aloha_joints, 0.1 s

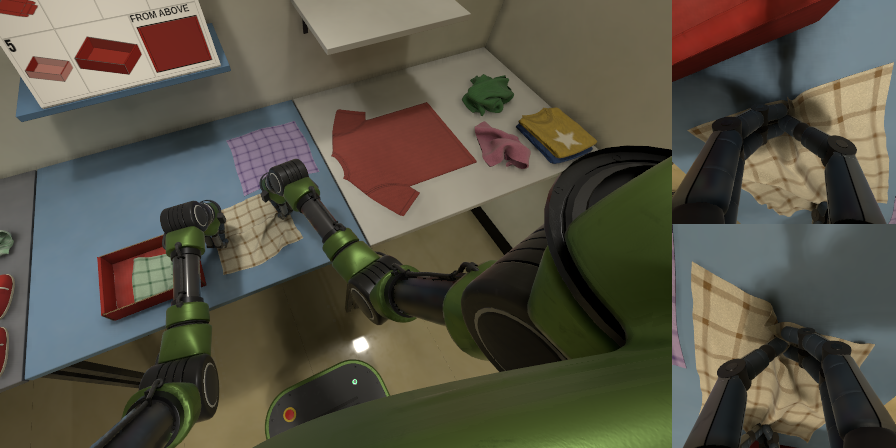R joints -11 19 75 11 -55 164, 642 -91 18, 1 1 -100, -91 -42 -1, 0, tips 0 -5 146, 12 6 147, -12 5 147. L joints -11 17 78 10 -56 163, 624 99 14, 0 0 -100, 91 -42 0, 0, tips 0 3 140, 12 -5 144, -12 -5 144. Torso joints 653. Base. Camera 94 -27 842, 46 -21 -86, -41 -91 0
[-0.193, 0.289, 1.369, 0.182, -0.982, 2.851, 0.00, 0.000, 0.003, 0.140, 0.012, -0.005, 0.144, -0.012, -0.005, 0.144, -0.198, 0.340, 1.303, 0.186, -0.955, 2.859, 0.00, 0.000, -0.005, 0.146, 0.012, 0.006, 0.147, -0.012, 0.005, 0.147, 0.653, 0.000, 0.000, 0.000]

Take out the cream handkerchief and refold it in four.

[-0.192, 0.292, 1.373, 0.181, -0.992, 2.853, 0.00, 0.000, -0.011, 0.132, 0.012, 0.007, 0.137, -0.012, 0.007, 0.137, -0.199, 0.339, 1.310, 0.176, -0.964, 2.868, 0.00, 0.000, 0.022, 0.129, 0.012, -0.015, 0.135, -0.012, -0.017, 0.135, 0.653, 0.000, 0.000, 0.000]
